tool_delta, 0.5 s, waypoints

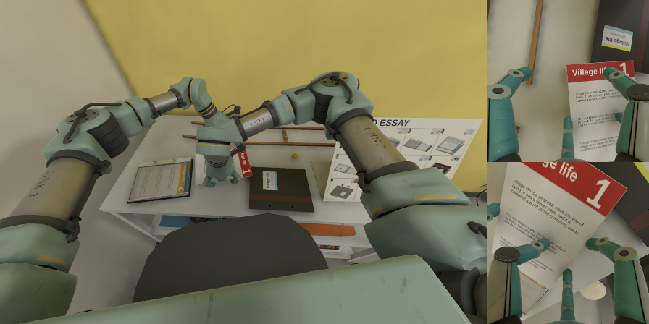R -76 492 326, -4 97 24, 18 24 -95, 64, tips 0 -40 146, 34 20 147, -35 19 146. L -46 468 477, 46 88 -7, 53 -33 -78, 120, tips 0 68 147, 59 -34 147, -59 -34 147. Base. Head -8 51. Camera 1341, 0 78 63, 100 0 0

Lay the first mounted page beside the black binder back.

R493503503500502504498t500500500i500498500m501497500 L493504503498499502499t500501500i499500500m498504500 B500500500
